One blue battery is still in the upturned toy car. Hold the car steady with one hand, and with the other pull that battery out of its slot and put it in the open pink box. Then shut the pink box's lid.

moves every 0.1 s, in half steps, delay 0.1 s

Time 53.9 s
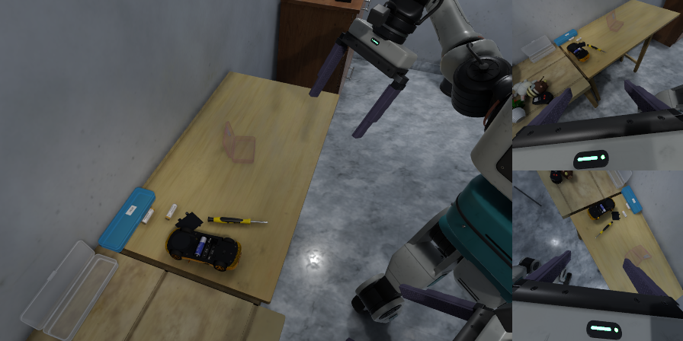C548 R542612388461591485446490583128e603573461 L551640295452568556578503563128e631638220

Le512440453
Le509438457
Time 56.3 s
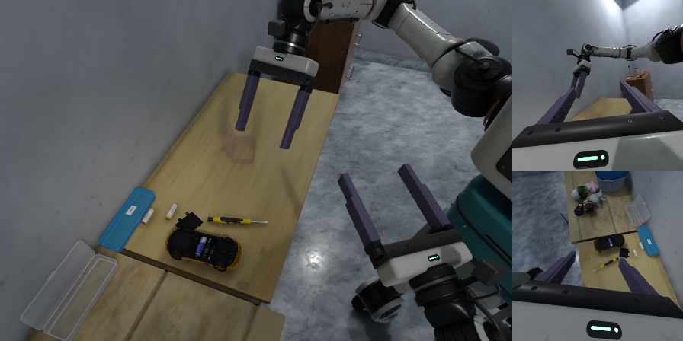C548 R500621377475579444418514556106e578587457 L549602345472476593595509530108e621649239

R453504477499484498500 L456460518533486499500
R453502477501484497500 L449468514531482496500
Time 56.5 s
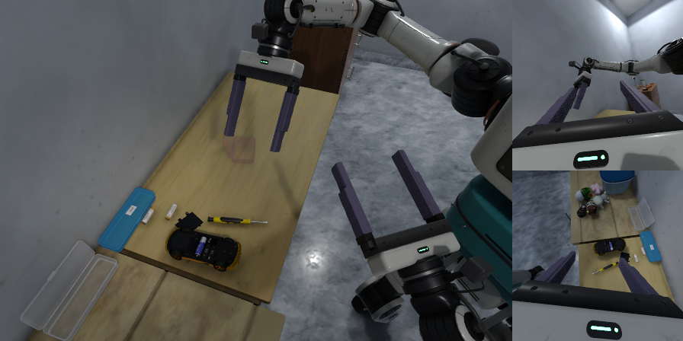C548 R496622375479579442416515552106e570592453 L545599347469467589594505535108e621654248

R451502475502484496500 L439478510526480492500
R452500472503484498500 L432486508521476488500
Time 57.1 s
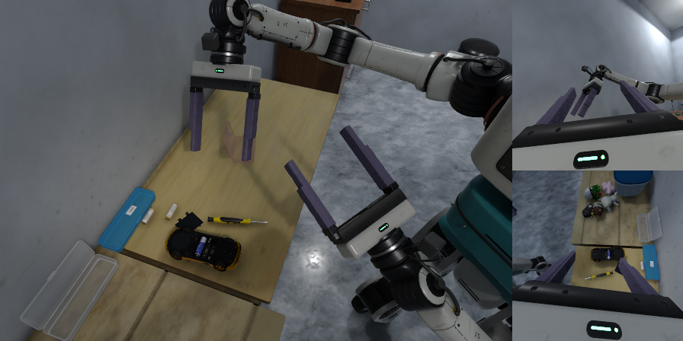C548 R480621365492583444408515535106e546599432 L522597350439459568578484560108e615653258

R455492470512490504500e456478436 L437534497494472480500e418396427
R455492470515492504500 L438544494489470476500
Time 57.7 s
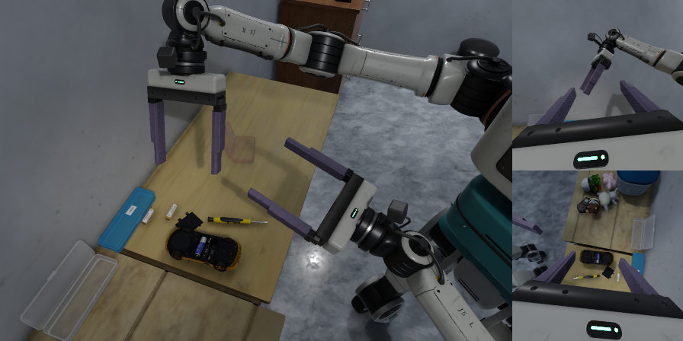C548 R466619355493590458404506527106e534589409 L504612348414485549551479583108e596628248

R462490477516496509500 L475552488477480477500
R470492482513496508500 L481550486475482478500
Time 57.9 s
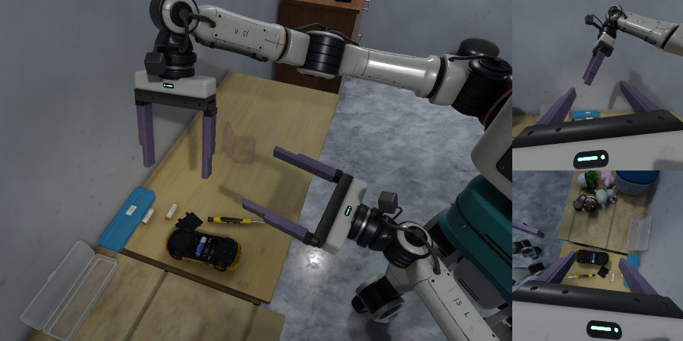C548 R461617352491593464403500525106e532585401 L501619346409499541541483590108e593623249

R478492486509498506500 L485548486475482478500
R484496491506500505500 L490548485475484478500
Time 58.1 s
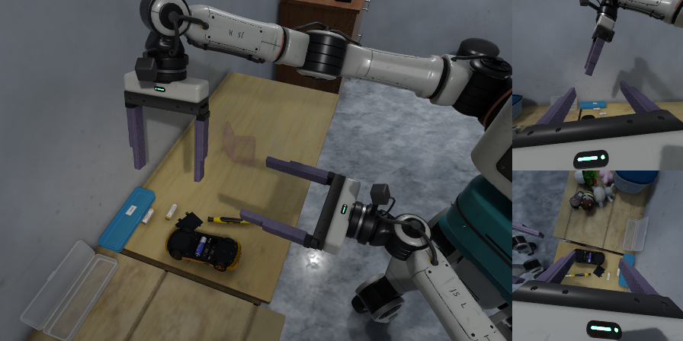C548 R460617351490594466403498524106e532583396 L500623345407508536535487593108e590618251

R491498494 L494544485478486481500
L497536485480488485500
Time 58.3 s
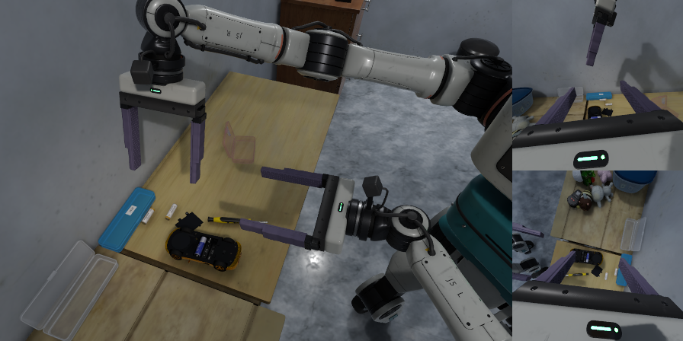C548 R458616350489594468403497525106e532582395 L499629343406519528528495596108e588615253

L499526491485492489500
L498516494490494492500
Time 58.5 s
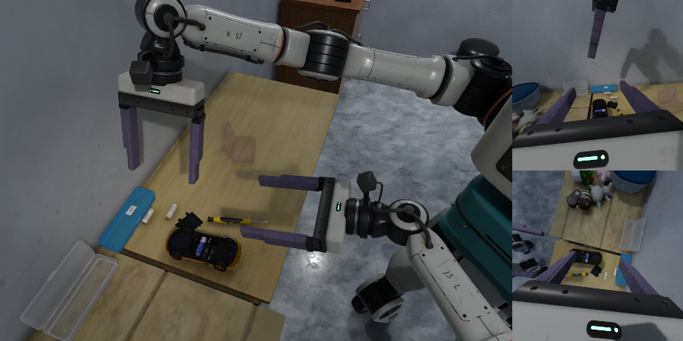C548 R458616350488594468403496525106e532582395 L499631342406524525525499597108e587613254

L499508496
L499502498499500498500
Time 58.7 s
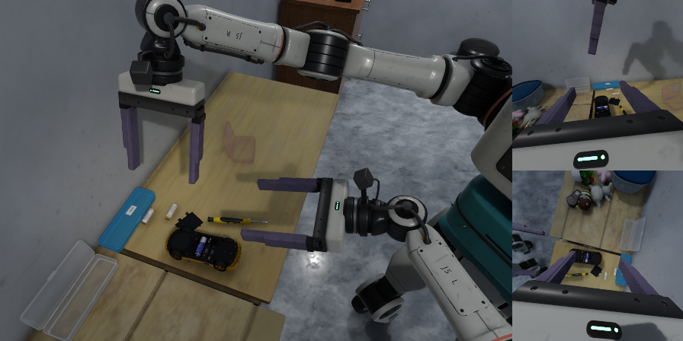C548 R458616350488594468403496525106e532582395 L499632341406525524524500597108e587612255

hold
L500500500
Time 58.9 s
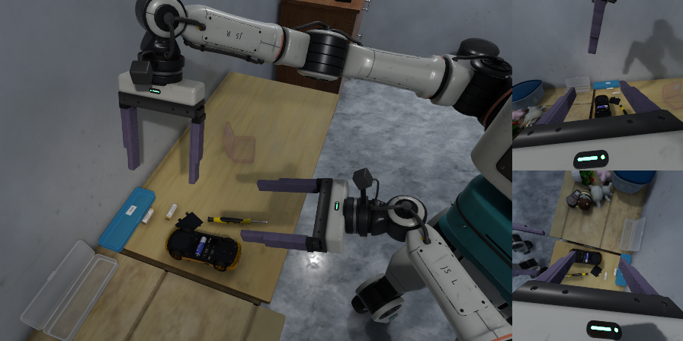C548 R458616350488594468403496525106e532582395 L498632341406525524525500597108e587612255

hold
R500504500 L500504500
R500512500e500510500 L500512500e498510501
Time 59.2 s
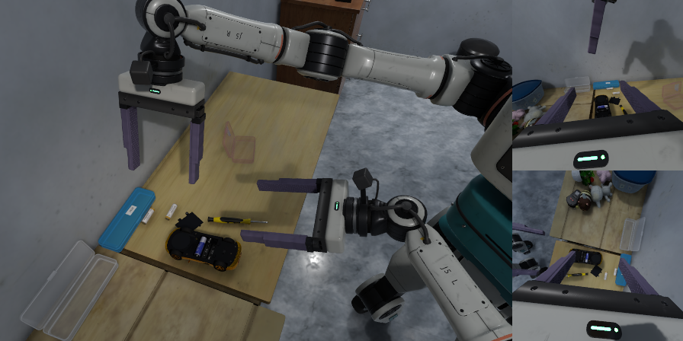C548 R459617350488594468403496525106e532582395 L498633341406525524525500597108e587612255

R498522501e501522497 L500522500e498522501
R498532501e501532497 L500532500e498532501
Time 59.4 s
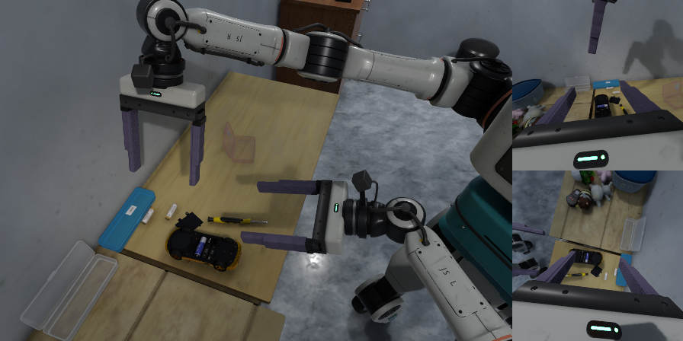C548 R458620350488594468403496525106e532585395 L498636341406525524525500597108e587614255

R500540500e500542500 L500540500e499542503
R500550500e499548503 L500550500e501548502
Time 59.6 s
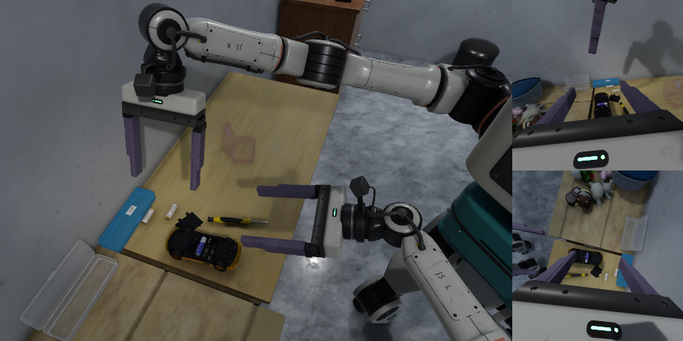C548 R458624350488594468403496525106e532589395 L499639341406526524525500597108e587619255

R500554500e499550506 L500554500e501550502
R500550500e501548504 L500552500e501548502
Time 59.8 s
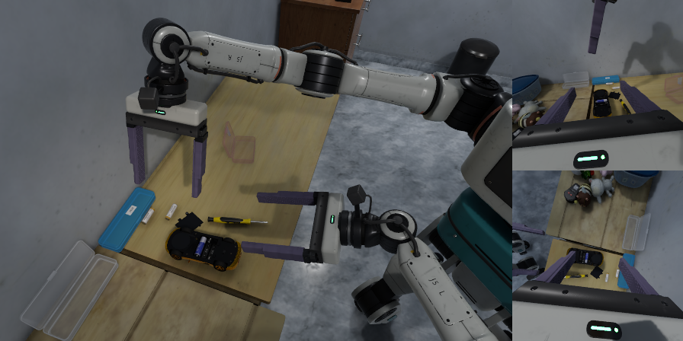C548 R458630350488594468403496525106e532595396 L499646341406526524525500597108e587625255

R500544500e500544500 L500544500e499544503
R502542499e499542498 L500540500e498542501
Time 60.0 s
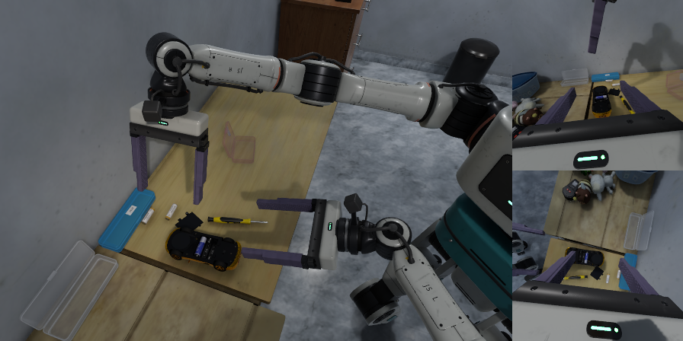C548 R458635350488594468403496525106e532600396 L499651341406525524525500597108e587630255

R502542499e499542498 L500540500e498542501
R500544500e500544500 L500544500e501544502
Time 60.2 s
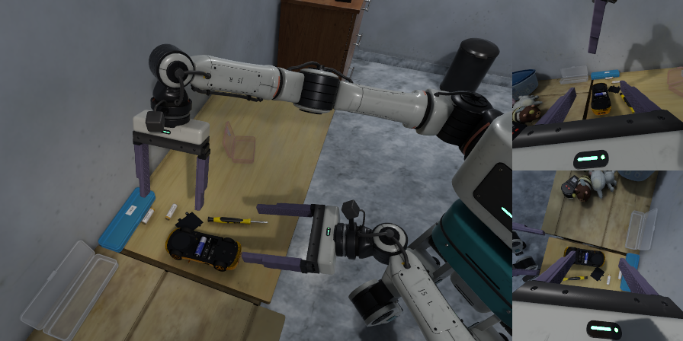C548 R458641350488594468403497525106e532605396 L499657341406525524525500597108e587634255

R500540500e500540500 L500540500e501540502
R500536500e500536500 L500536500e498536501
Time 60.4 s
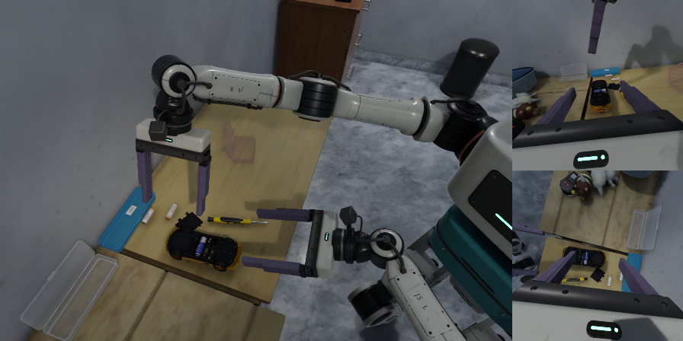C548 R458646350488594468403497525106e532610396 L498661341406525524525500597108e587639255

R500540500e500540500 L500540500e498540501
R500542500e499542498 L500542500e498542501
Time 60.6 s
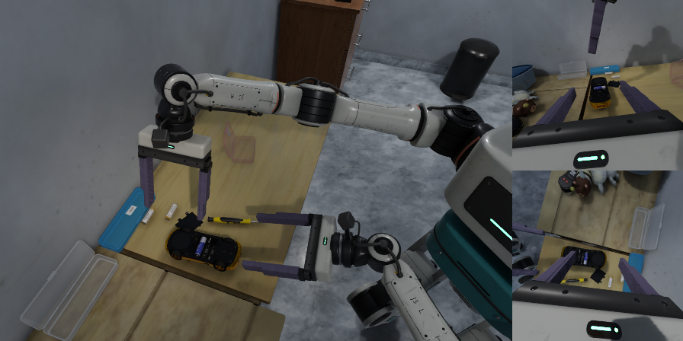C548 R458649350488594468403496525106e532614396 L499664341406525524525500597108e587644255

R500542500e499542498 L500542500e500542500
R500540500e499540498 L500540500e500540500
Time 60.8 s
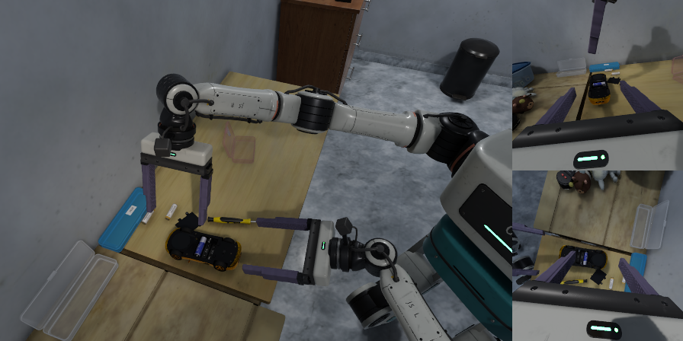C548 R458655350488594468403497525106e532619396 L499670341406525524525500597108e587648255

R500540500e500540500 L500540500e500540500
R500540500e500540500 L499540498e500540500
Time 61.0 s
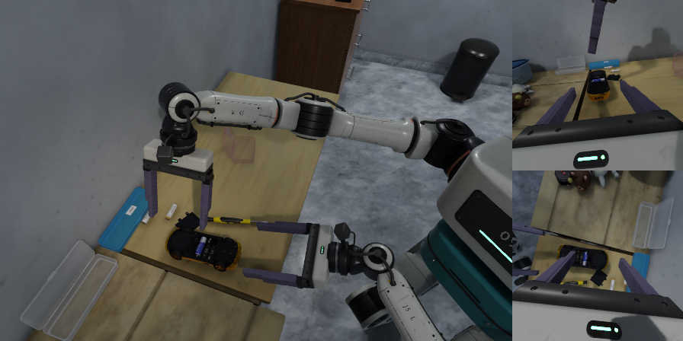C548 R458658350488594468403496525106e532623396 L498674341406525524525500597108e587653255

R500538500e499538498 L500538500e498540501
R500532500e501534494 L500530500e498536501
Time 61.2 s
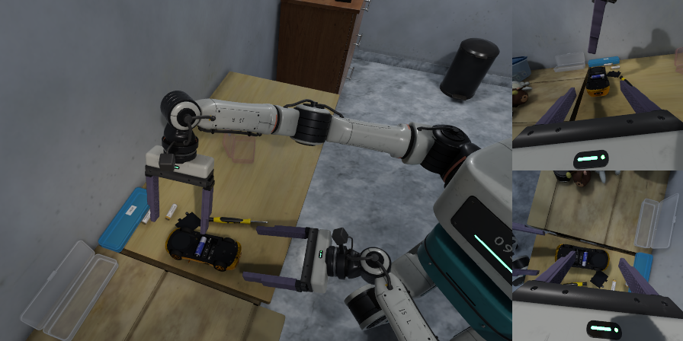C548 R458663350488594468403496525106e532628396 L498678341406525524525500597108e587657255

R500520500e501524494 L500520500e498526501
R500508500
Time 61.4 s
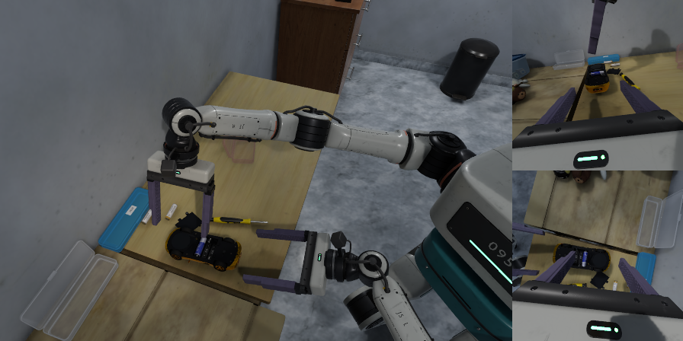C548 R458665350488594468403497525106e532630395 L498680341406525524525500597108e587660255

hold
hold
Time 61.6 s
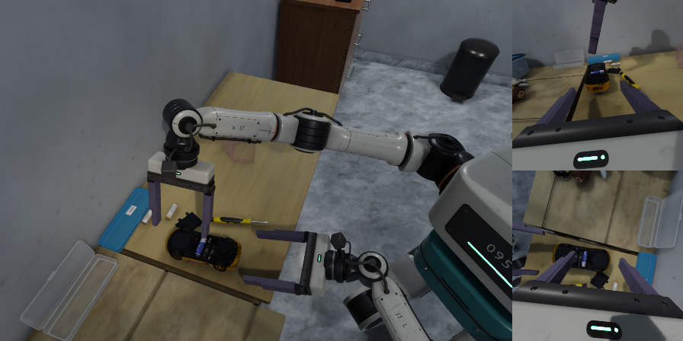C548 R458665350488594468403496525106e532631395 L498680341406525524525500597108e587660255

hold
hold
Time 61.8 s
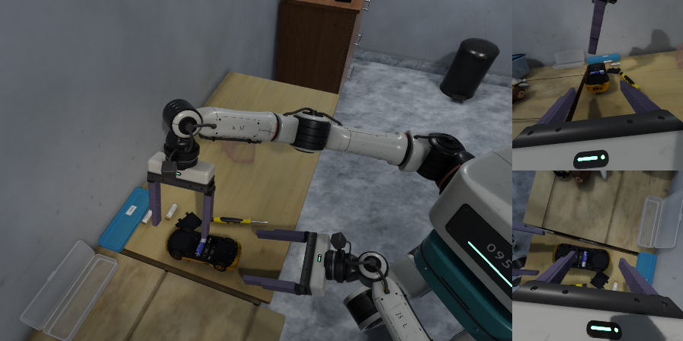C548 R458665350488594468403496525106e532631395 L498680341406525524525500597108e587660255

R498512501 L483510504499498498497
R498522501 L462516509
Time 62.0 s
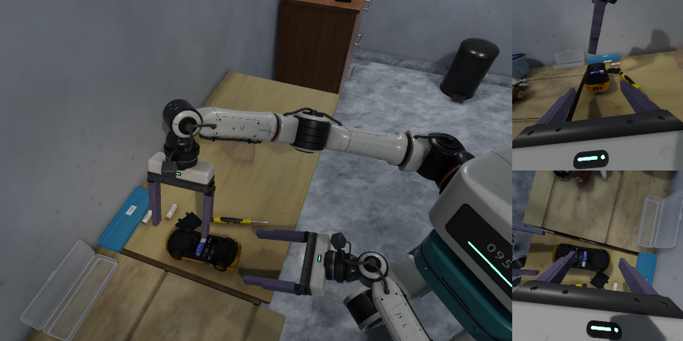C548 R458666350488594468403496525106e532631395 L497681342406526523524500597108e587660256

R497530502 L451520514500500500500
R497532499 L447522515
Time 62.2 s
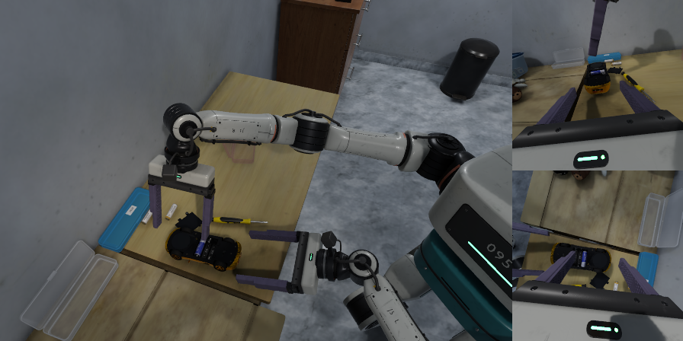C548 R458669350488594468403496525106e532633396 L491683343406526523524500597105e586661259

R497534499 L445522516
R497534499 L449520514500500500460
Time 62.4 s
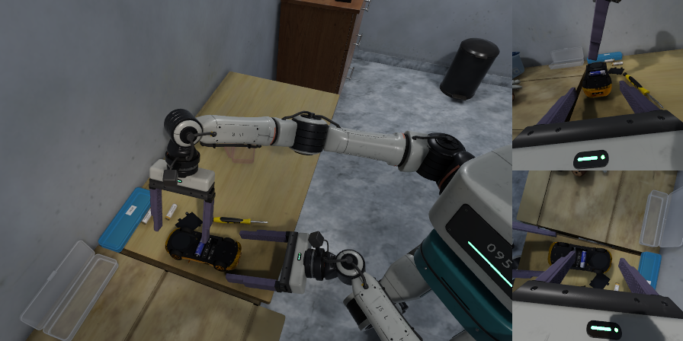C548 R458673350488594468403496525106e532635397 L485686345406526523524500597105e585661264

R498526501 L461516510500500500460
R498516501 L473510507500502500460
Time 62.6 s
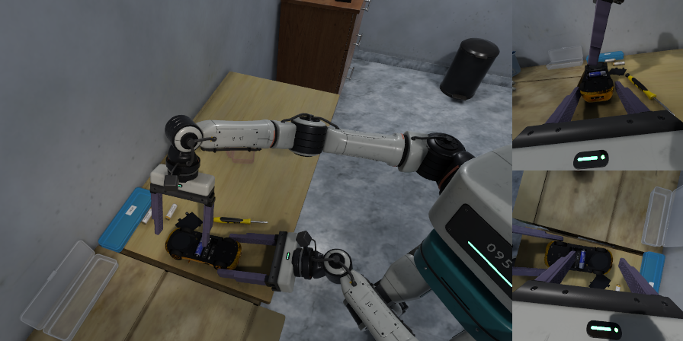C548 R457676351488594468403496525106e532637398 L480687346406526523524500597078e585662268

R498508501 L487508502500500500490
L496506501499500498490
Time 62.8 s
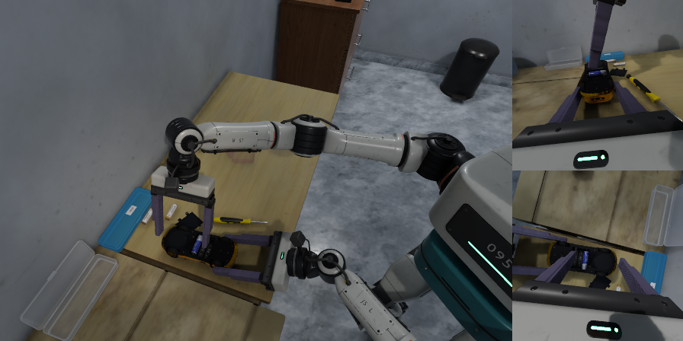C548 R457677351488594468403496525106e532638398 L479688346406526523524500597078e584662269

R500500500 L500504500499500498490
hold
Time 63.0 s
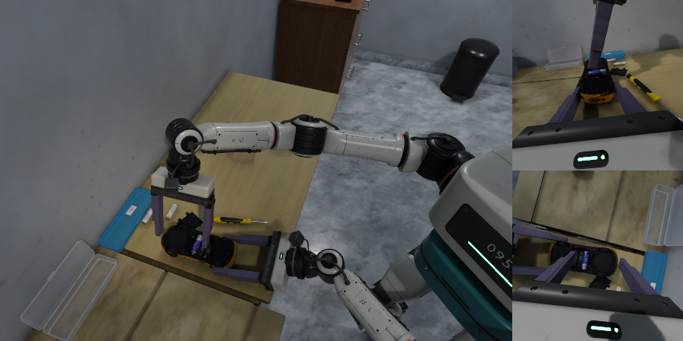C548 R457677351488594468403496525106e532638398 L479688346406526523524500597077e584662269

hold
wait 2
L506500498
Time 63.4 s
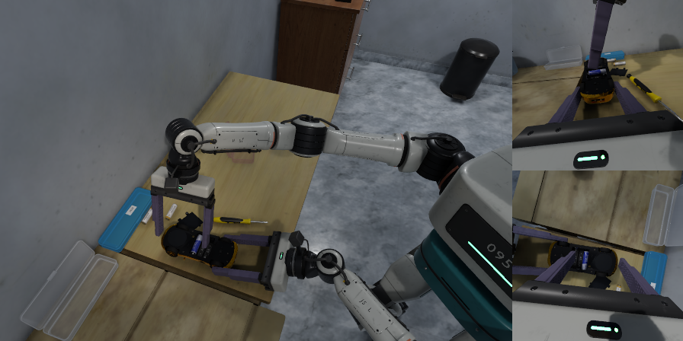C548 R457677351488594468403496525106e532638398 L479688346406526523524500597077e584662269

L511498498
L511496498
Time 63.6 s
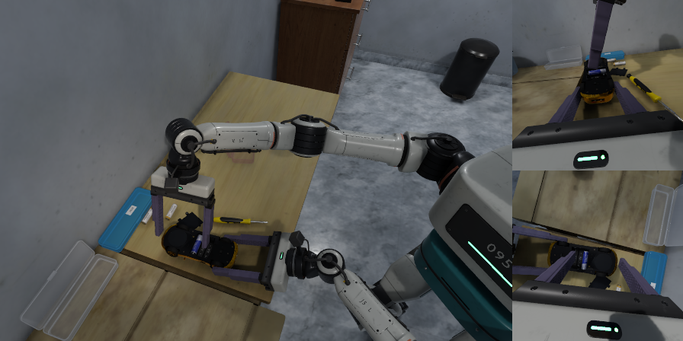C548 R457677351488594468403496525106e532638398 L480688346406526523524500597077e585662268

L509496499
L507496500
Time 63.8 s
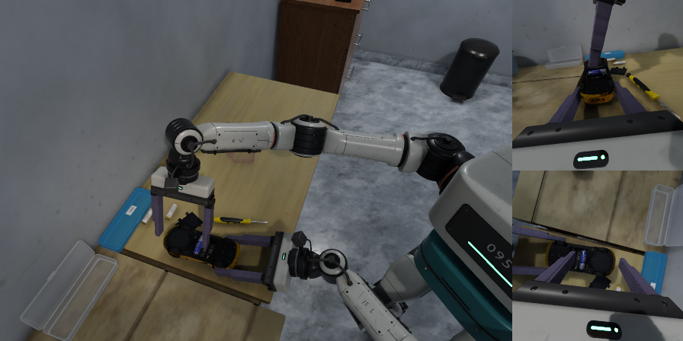C548 R457677351488594468403496525106e532638398 L481688346406527523524501597077e585662267

hold
hold
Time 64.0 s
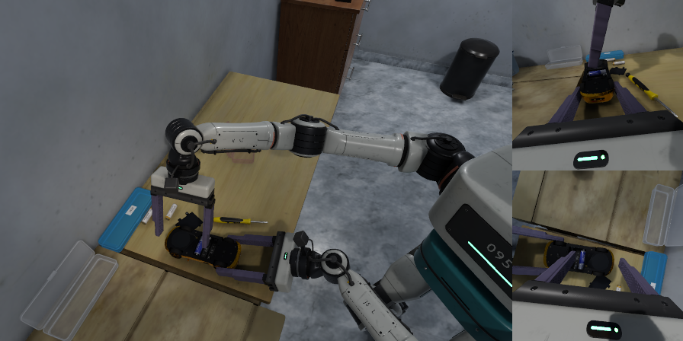C548 R457677351488594468403496525106e532638398 L481688346406527523524500597078e585662267

hold
L499500498500500500518
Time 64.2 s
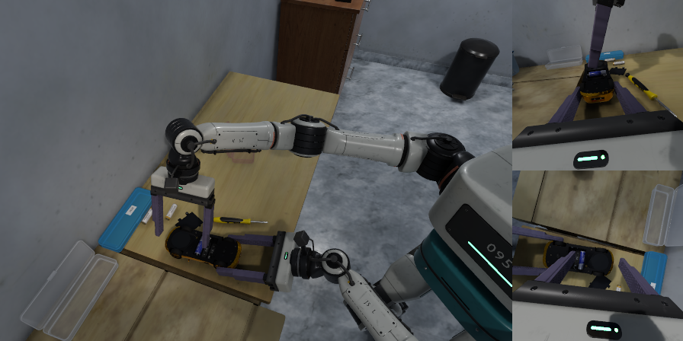C548 R457677350488594468403496525106e532638398 L481687346406527523524500597077e585662267

hold
hold
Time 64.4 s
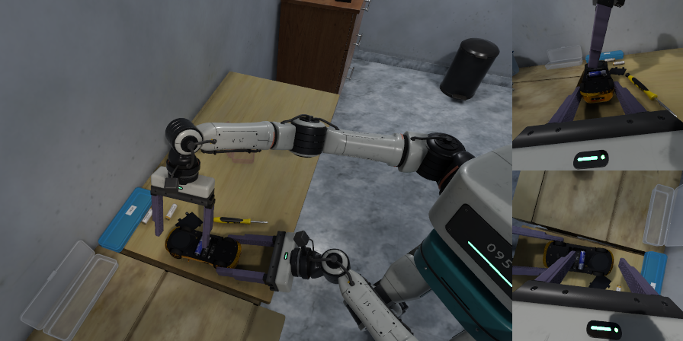C548 R457677350488594468403496525106e532638398 L481687346406527523524500597077e585661267

hold
hold
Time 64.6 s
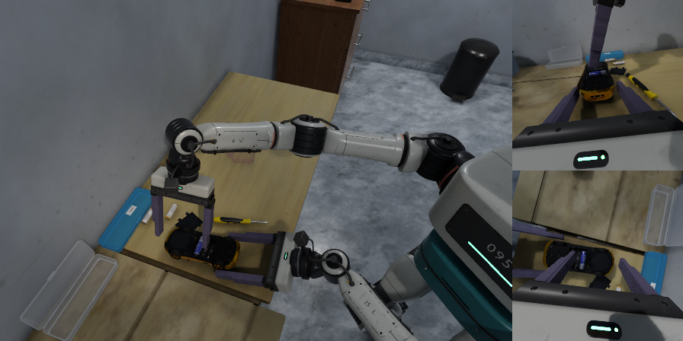C548 R457677350488594468403496525106e532638398 L481687345406527523524500597095e585661267

hold
L497502502
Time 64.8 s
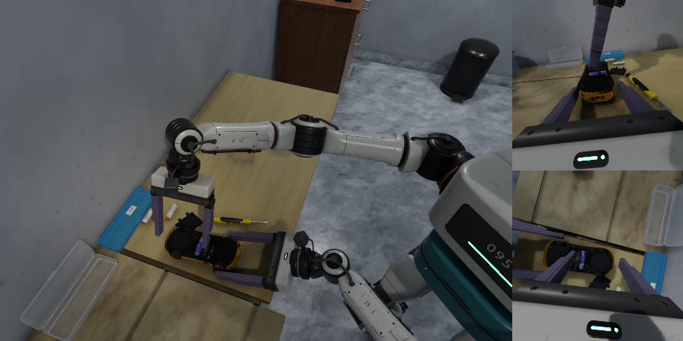C548 R457677351488594468403496525106e532638398 L481687345406527523524500597095e585661267

L491504504
L486504505
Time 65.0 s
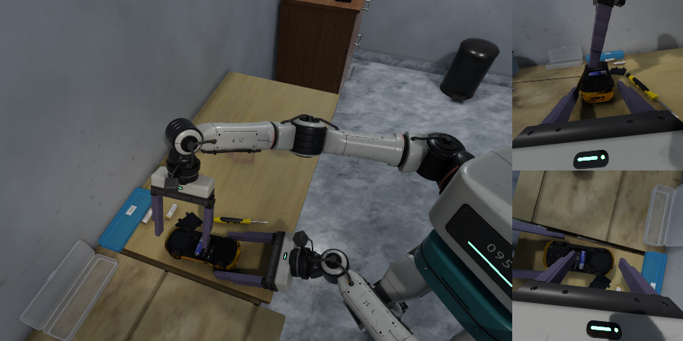C548 R457677351488594468403496525106e532638398 L480688346406527523524500597095e584662268

L487502506
L491502504500502500460
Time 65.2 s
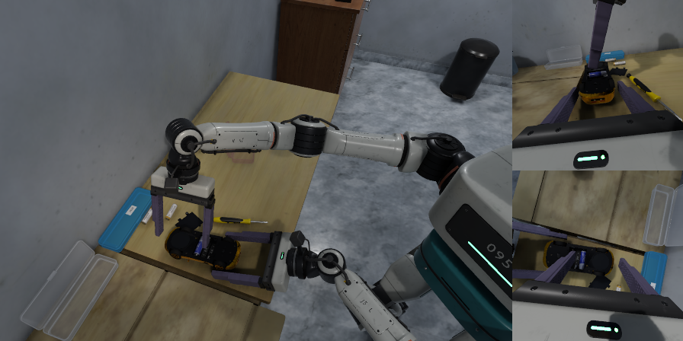C548 R457677351488594468403496525106e532638398 L479688346406527523524500597095e584661269

L494502502500500500460
L496500501500500500460
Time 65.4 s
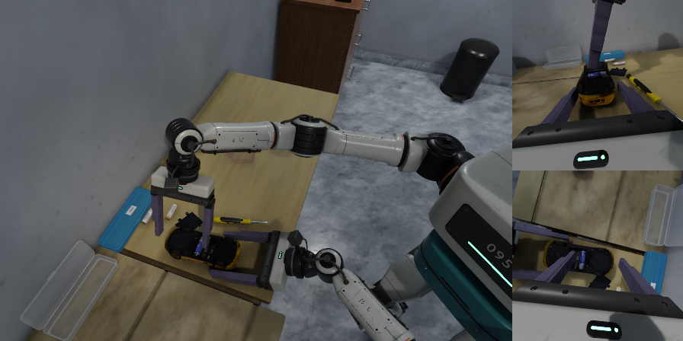C548 R457677350488594468403496525106e532638398 L478688346406527523524501597082e584661270

L498500501500500500460
L500500500501500502490
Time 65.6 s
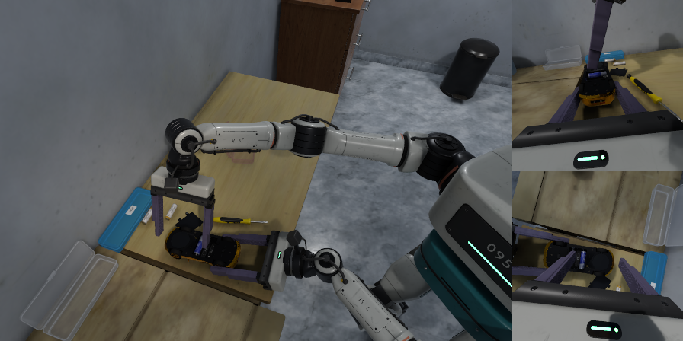C548 R457677351488594468403496525106e532638398 L478688347406526523524500597077e584661270

L500500500501500502490
L500500500500500500490
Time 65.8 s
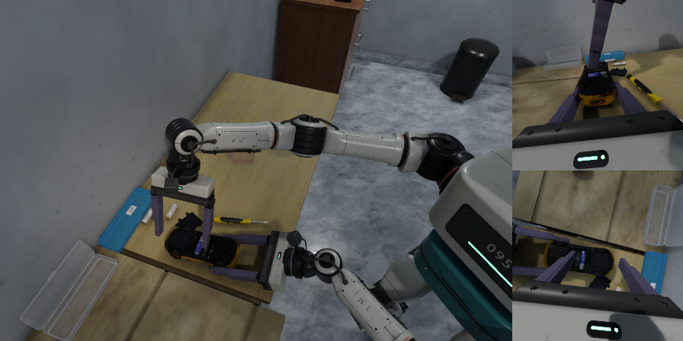C548 R457677351488594468403496525106e532638398 L478688347406526524524500597077e584662270

hold
hold
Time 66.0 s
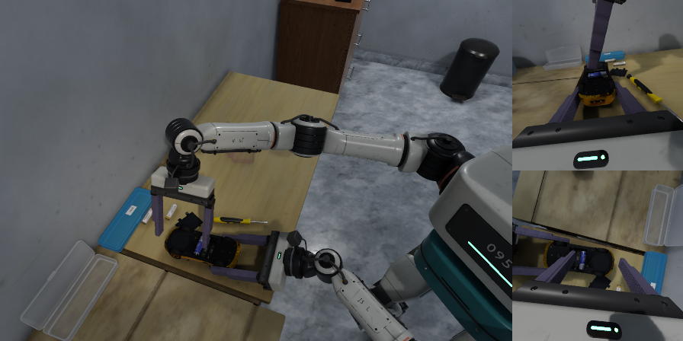C548 R457677351488594468403496525106e532638398 L478688347406526524524500597077e584662270

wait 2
R500506500
R498514501
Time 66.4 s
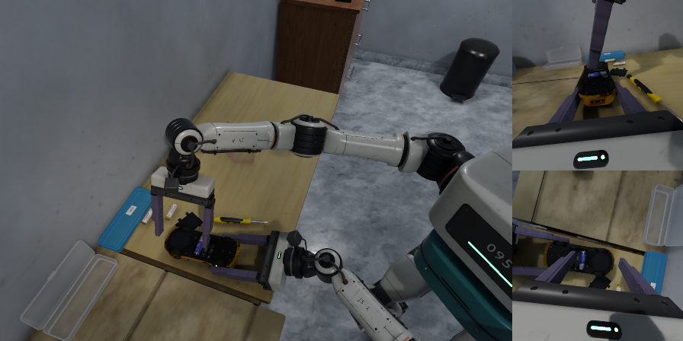C548 R457677350488594468403496525106e532638398 L478688347406526524524500597077e584662270

R498522504501500502500
R499524503
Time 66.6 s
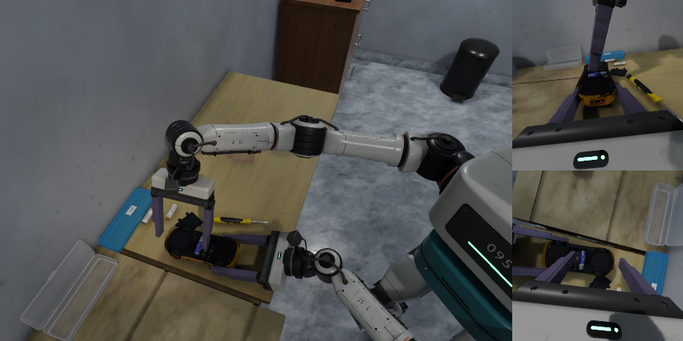C548 R457680351488594468403496525106e532639399 L478688347406526524524500597077e584662270

R498522501
R498518501
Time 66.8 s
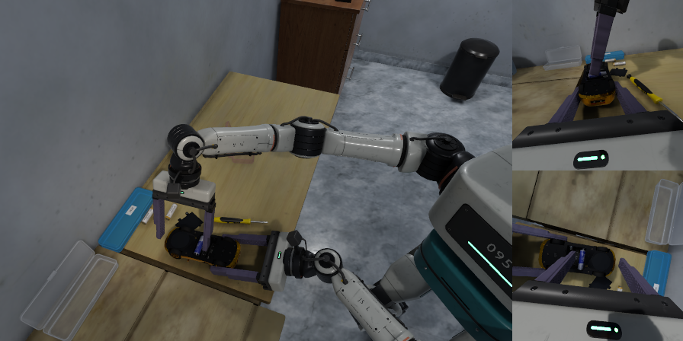C548 R457682351488594468403495525106e532641400 L478688347406526524524500597077e584662270

R501514502
R500510500500500500476
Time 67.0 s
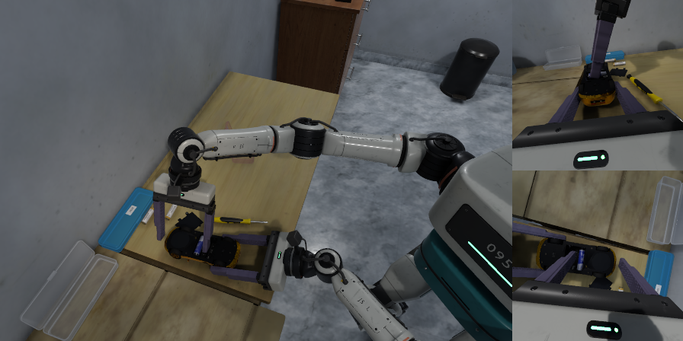C548 R457684351488594468403496525106e532642400 L478688347406526523524500597077e584662270

R500506500
hold
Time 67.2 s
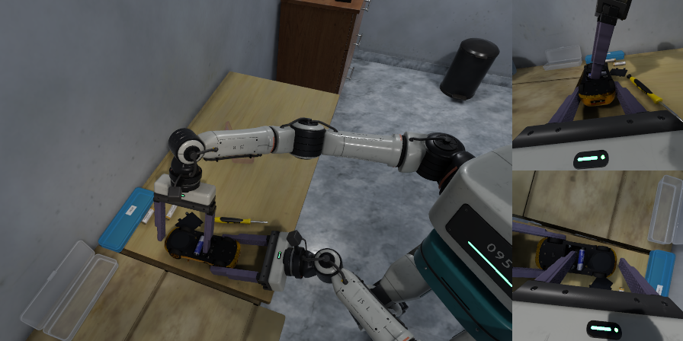C548 R457684351488594468403496525105e532642400 L478688347406526523524501597077e584662270

hold
hold
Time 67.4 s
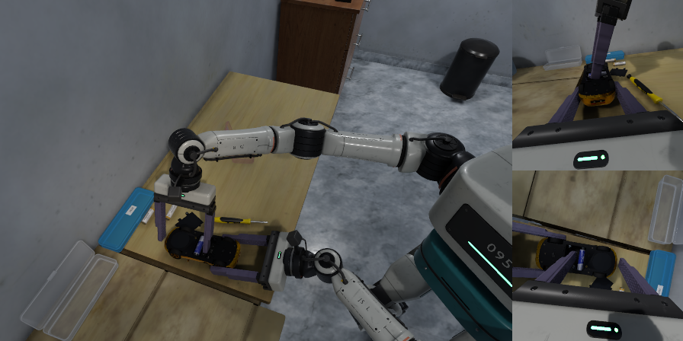C548 R457684351488594468403496525092e532642400 L478688347406526524525501597078e584662270

R500506500
hold
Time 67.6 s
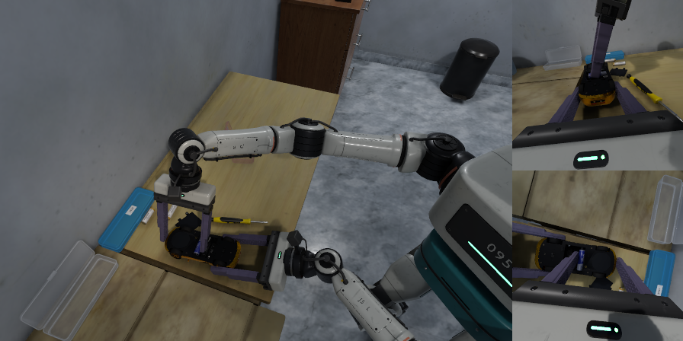C548 R457684351488594468403496525091e532642400 L478688347406526524525501597077e584662270

hold
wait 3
R500502500501500497500
